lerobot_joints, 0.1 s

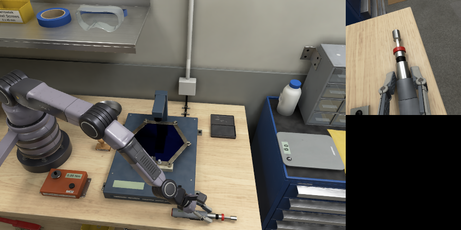R joints 22 83 56 98 16 65, 667 -216 25, 71 0 -70, 0 -100 0, 26. Camera 594 -647 887, -7 72 -69, 100 10 0
{"j1.pos": 22.4, "j2.pos": 82.8, "j3.pos": 56.2, "j4.pos": 98.1, "j5.pos": 16.1, "j6.pos": 65.2, "grip.pos": 28}

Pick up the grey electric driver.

{"j1.pos": 23.2, "j2.pos": 83.3, "j3.pos": 54.9, "j4.pos": 94.6, "j5.pos": 16.5, "j6.pos": 68.2, "grip.pos": 23}
